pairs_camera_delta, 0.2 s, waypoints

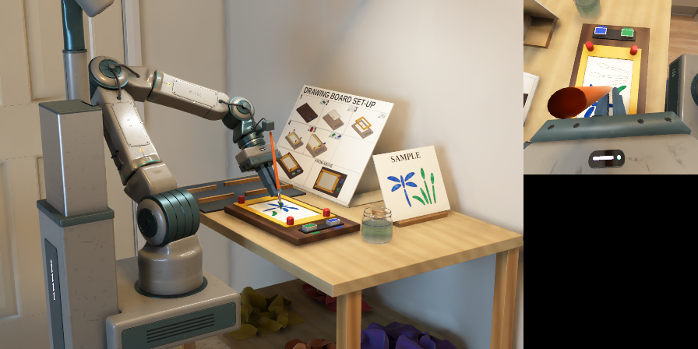R 33 41 2022, 43 89 -19, -70 19 -69, 6. Base. Camera 631, -1 -97 -25

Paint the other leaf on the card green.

position x=+11 y=+5 z=-4 rotation rx=+0.0 ry=-0.1 rz=-0.1 grip=-6 | base forward=+0 left=+0 turn_left=+0.0
